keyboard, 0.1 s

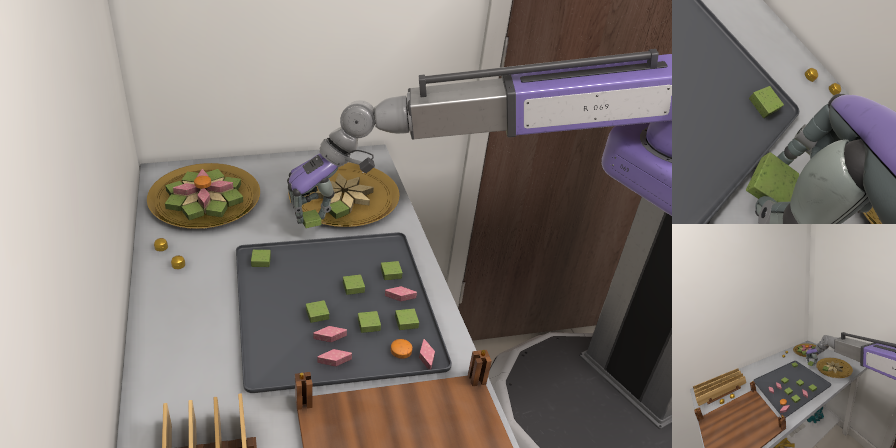R -42 870 1143, 0 100 0, -94 0 -35, 13, tips 15 21 122, 15 66 123, 7 31 74, -8 28 66, -17 30 57. Camera 1753, 1 61 79, 100 -2 0

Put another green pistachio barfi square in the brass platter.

> a2 w25 q1 x13
